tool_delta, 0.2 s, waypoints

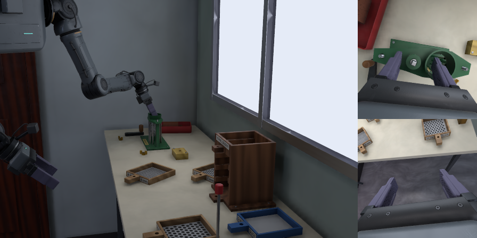R -362 418 1043, 70 67 25, 34 0 -94, 94. L -136 445 2018, 41 91 9, 23 -1 -97, 67. Base. Camera 1408, 0 23 97, 100 0 0

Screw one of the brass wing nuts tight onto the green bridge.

L500501486
